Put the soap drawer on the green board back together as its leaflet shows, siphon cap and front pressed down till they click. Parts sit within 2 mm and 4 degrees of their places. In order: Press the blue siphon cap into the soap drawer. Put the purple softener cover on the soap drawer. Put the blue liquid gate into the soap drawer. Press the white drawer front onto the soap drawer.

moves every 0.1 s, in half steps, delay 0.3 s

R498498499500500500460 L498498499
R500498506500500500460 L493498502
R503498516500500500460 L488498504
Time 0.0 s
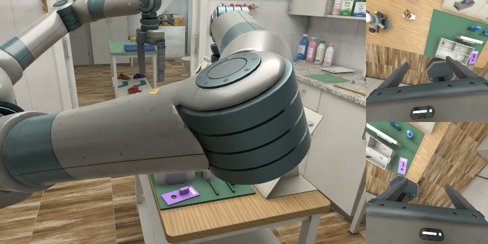C523 R522578394500600500560500420128e513524311 L469569521500600500560500420128e387515540

R511498537500500500460 L472500514
R522498565500500500466 L456500523
R532506591 L438500532
R540518613e530480610 L426498536
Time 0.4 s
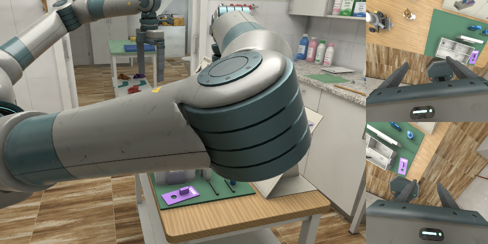C523 R523578397500600500560500420048e514523313 L468569522500600500560500420128e386515541

R543544622501500498500e533492621 L421498539
R546572625e533508625 L419498538
R546596625e534528630 L427498534
R549612624e532544631 L438498527
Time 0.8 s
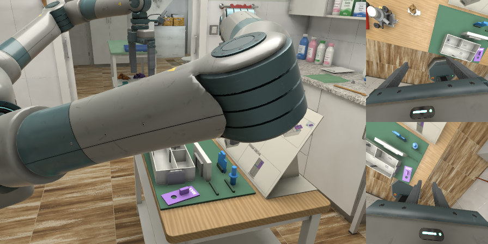C523 R529580411499600500560500420036e517521325 L458569527500600500560500420128e378516544

R545620617e527554625 L455498521
R541618605e521560613 L473498512
R530604580e516556590 L485498506
R520586553e510548563
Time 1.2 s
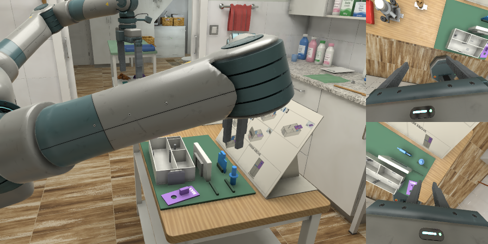C523 R537597433499600499560500420036e522524347 L447569533500600500560500420128e365518548

R512560527
R505536510
R501516503
hold
